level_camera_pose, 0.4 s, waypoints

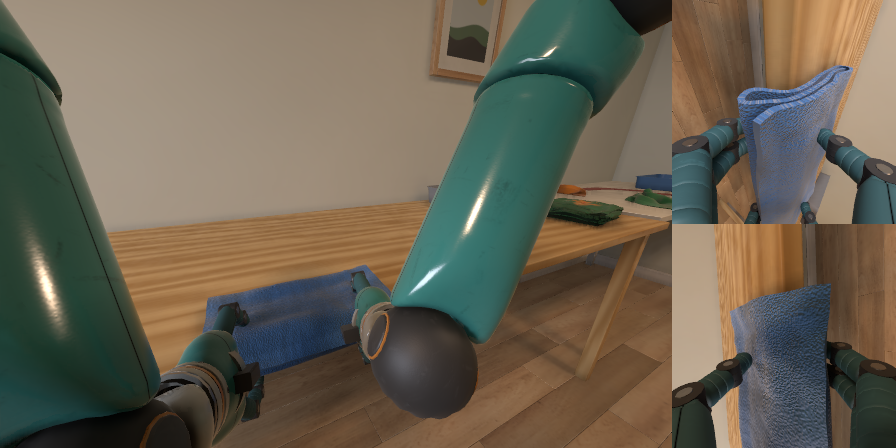R 44 261 336, -7 51 86, 22 85 -49, 59, tips 0 -41 146, 12 35 147, -12 35 147. L -124 265 257, -9 53 84, -21 -84 51, 59, tips 0 41 145, 12 -34 147, -12 -35 147. Base. Head -9 17. Camera 261, 0 30 95, 100 0 0
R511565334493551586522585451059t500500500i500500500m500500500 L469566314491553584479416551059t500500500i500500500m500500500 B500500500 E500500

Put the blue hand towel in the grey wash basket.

R511561334493551586522585451045t500509499i500491499m500491499 L469562314492553584479416551046t500491499i500510499m500509499
